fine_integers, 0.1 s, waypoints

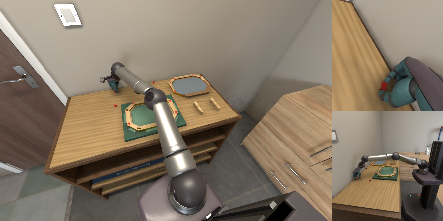R 839 78 29, 0 0 -100, 94 35 0, 8, tips 16 30 125, 15 64 126, 7 44 74, -10 40 66, -22 39 60. Base. Camera 13 114 602, 59 -34 -73, -49 -87 0
83859,7835,2925,17953,25771,63,820,1554,3040,12455,1537,6366,12556,668,4353,7450,-1011,3998,6622,-2168,3868,5962,0,0,0

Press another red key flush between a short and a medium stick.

83830,7834,2940,17946,25752,-67,150,1496,3528,12456,1535,5836,12558,661,4367,7318,-1016,3994,6612,-2142,3865,5969,18,52,0
